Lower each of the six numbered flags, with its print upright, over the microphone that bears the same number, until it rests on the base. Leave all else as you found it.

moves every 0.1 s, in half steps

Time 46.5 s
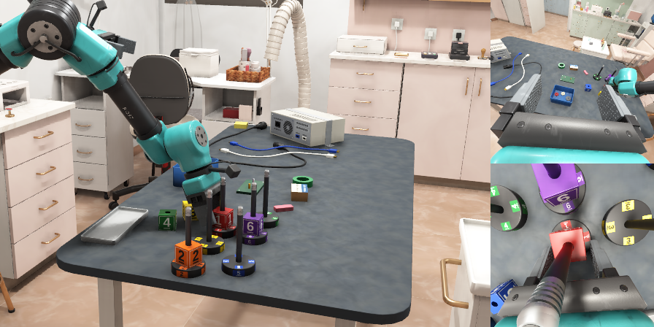C517 R486635579535593485461500408061 L418547674597522486485502401094

hold
hold
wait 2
R492488503
R479474508500500500508
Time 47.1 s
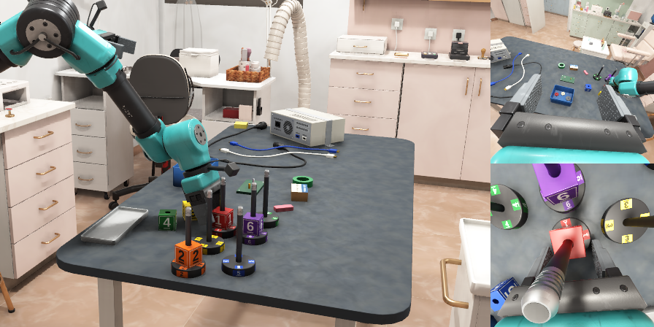C517 R484633580535592485461500408062 L418547674597522486485502401094

R464456515500498500500
R450448519500494500500
R440442520500482497500
R436446519500472494500
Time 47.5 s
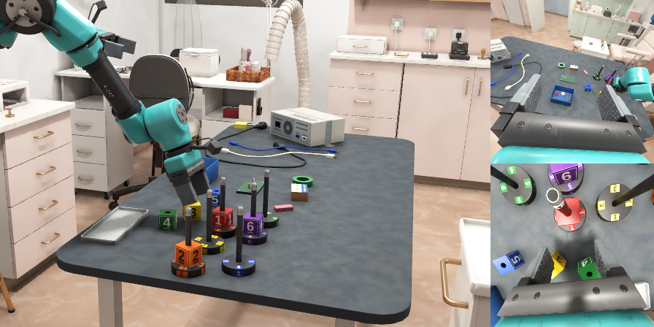C517 R473622584538592488470500405070 L418547674597522486485502401094

R430460511498468493500
R425476504500468494500
R431496498498470496500
R439512492498472496500
